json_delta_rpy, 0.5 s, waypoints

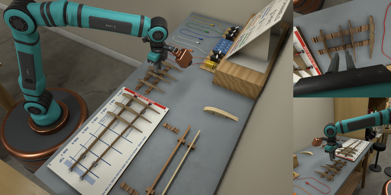R 776 169 83, 0 -1 -100, 32 95 -1, 20. Camera 953 -601 823, -19 60 -77, 97 26 -4

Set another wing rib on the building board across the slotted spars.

{"arm": {"position": {"x": 13.2, "y": 45.3, "z": -50.7}, "rotation": {"roll": 0.2, "pitch": -0.1, "yaw": -0.1}}}
